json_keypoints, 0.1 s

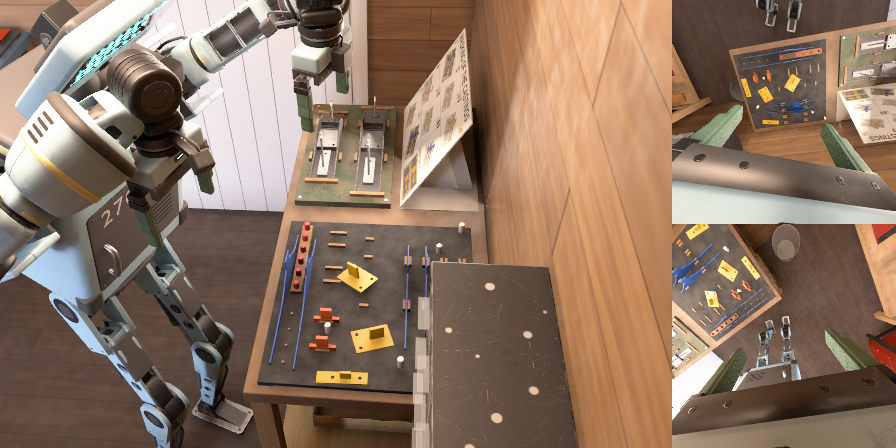R 396 -170 491, 0 0 -100, 0 -100 0, 110. L 466 132 502, 0 0 -100, 0 100 0, 110. Base. Camera 932 -653 1124, -36 61 -70, 88 47 -5
{"right": {"points": [395.3, -170.5, 610.8, 395.5, -105.3, 490.9, 395.6, -235.3, 490.7]}, "left": {"points": [465.8, 132.7, 621.8, 465.6, 197.5, 501.6, 465.8, 67.5, 501.9]}, "base": [0.0, 0.0, 0.000]}

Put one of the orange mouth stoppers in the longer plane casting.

{"right": {"points": [395.7, -171.0, 610.6, 396.0, -105.8, 490.7, 396.0, -235.8, 490.5]}, "left": {"points": [470.0, 129.8, 611.8, 468.3, 195.5, 492.2, 470.8, 65.5, 491.4]}}
